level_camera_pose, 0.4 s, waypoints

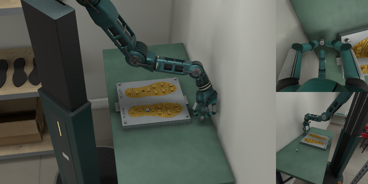R 305 1288 1175, -1 100 0, -79 -1 61, 25, tips 0 -20 152, 18 11 152, -18 10 152. Base. Camera 1339, 0 70 71, 100 0 0
R576822544499600500421499561025t500500500i500500500m500500500 B500500500

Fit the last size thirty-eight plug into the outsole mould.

R576829544500600500420500560025t500499500i501501500
